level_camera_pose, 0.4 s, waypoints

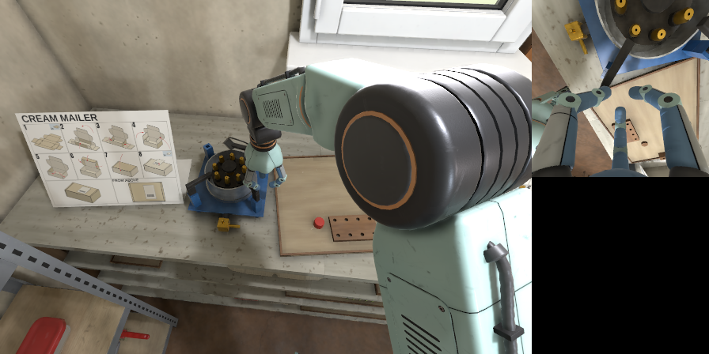R -5 564 400, 0 100 0, 76 0 65, 30, tips 0 -24 147, 20 11 146, -20 11 146. Base. Camera 1545, 0 81 59, 100 0 0
R499641350500600500576500565030t500500500i500500500m500500500 B500500500

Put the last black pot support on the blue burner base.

R532640363503600509561491579034i502501501m499501500
